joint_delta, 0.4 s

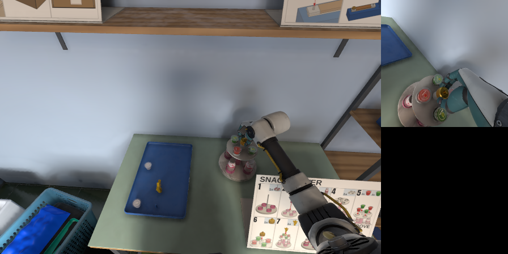R joints 12 37 93 33 -68 8, 511 -449 194, 0 1 -100, 99 -10 0, 24, tips 16 29 124, 24 67 126, 7 70 125, -10 41 56, -22 41 51. Torso joints 454. Base. Head -20 43. Camera 81 -34 801, 68 -25 -69, -35 -94 0

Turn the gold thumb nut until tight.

R569340442085342933485t501513496i499491497m500492497r500502499l500500500
